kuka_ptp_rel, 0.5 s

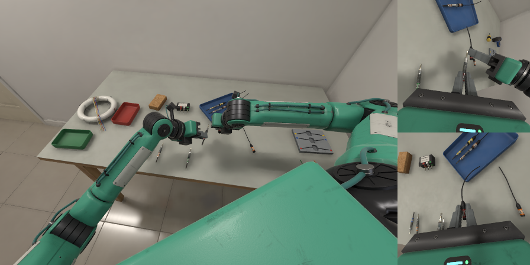R joints 46 68 -64 129 40 -76 -90, 512 -326 922, 50 -7 -87, -42 -89 -17, 11. L joints 41 1 -58 96 56 -69 -143, 486 -231 945, 0 -75 -66, -52 -56 65, 7. Torso joints 678. Camera 123 -36 1464, 57 -28 -77, -44 -90 0

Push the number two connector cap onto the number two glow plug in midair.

R: PTP_REL {A1 -4.48, A2 2.33, A3 4.37, A4 -2.72, A5 -3.91, A6 13.75, A7 14.00}
R: GRIP(0.0)
L: PTP_REL {A1 0.56, A2 -1.05, A3 -0.20, A4 -1.90, A5 0.10, A6 0.56, A7 -0.53}
L: GRIP(0.0)
